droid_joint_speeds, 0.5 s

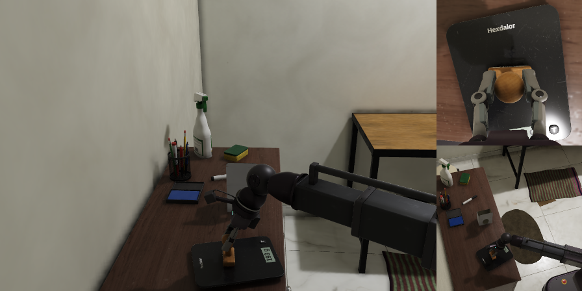R joints -58 112 114 18 -69 -43, 413 687 75, -5 46 -89, 99 13 0, 29. Torso joints 598. Camera -427 582 691, 91 13 -38, 12 -99 -4

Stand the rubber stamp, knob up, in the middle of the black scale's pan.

[0.00, 0.000, 0.000, 0.00, 0.00, 0.00, 0.20, 0.000]
